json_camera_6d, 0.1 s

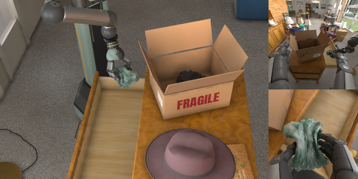R -68 -72 1894, 24 94 25, -89 32 -32, 55, tips 0 -52 145, 23 22 147, 0 21 147, -23 25 147. L 251 -576 1827, -10 89 -45, -99 -4 14, 126, tips 0 76 145, 23 -74 147, 0 -74 147, -23 -74 147. Camera 2174, -6 -70 -71
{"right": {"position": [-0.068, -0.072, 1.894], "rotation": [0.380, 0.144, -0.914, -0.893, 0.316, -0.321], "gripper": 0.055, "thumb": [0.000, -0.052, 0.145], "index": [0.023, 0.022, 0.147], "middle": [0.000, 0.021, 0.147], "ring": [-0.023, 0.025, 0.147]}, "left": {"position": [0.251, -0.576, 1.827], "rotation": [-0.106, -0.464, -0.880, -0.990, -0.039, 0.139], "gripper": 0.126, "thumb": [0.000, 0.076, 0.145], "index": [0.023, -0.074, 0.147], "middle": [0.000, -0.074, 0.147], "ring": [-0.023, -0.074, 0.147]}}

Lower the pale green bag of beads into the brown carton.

{"right": {"position": [-0.069, -0.078, 1.887], "rotation": [0.374, 0.136, -0.917, -0.893, 0.319, -0.317], "gripper": 0.041, "thumb": [0.000, -0.022, 0.142], "index": [0.023, 0.005, 0.142], "middle": [0.000, 0.005, 0.142], "ring": [-0.023, 0.009, 0.143]}, "left": {"position": [0.251, -0.576, 1.827], "rotation": [-0.107, -0.464, -0.879, -0.989, -0.037, 0.140], "gripper": 0.126, "thumb": [0.000, 0.076, 0.145], "index": [0.023, -0.074, 0.147], "middle": [0.000, -0.074, 0.147], "ring": [-0.023, -0.074, 0.147]}}
